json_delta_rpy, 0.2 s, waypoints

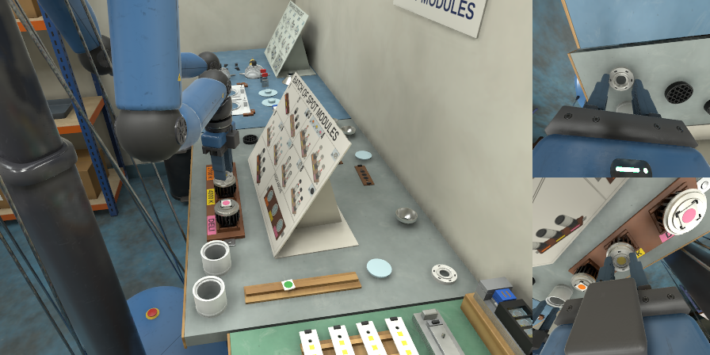R 240 -134 85, 0 0 -100, -96 -29 0, 30. L 477 118 32, 0 0 -100, 46 -89 0, 41. Base. Camera -343 -717 605, 66 51 -56, 59 -81 -4

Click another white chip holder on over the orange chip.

{"right": {"position": {"x": 0.1, "y": 0.0, "z": -2.1}, "rotation": {"roll": 0.1, "pitch": 0.0, "yaw": 0.0}, "grip": 0.40}, "left": {"position": {"x": 0.2, "y": 0.8, "z": -11.2}}, "base": {"forward": 0.0, "left": 0.0, "turn_left": 0.1}}
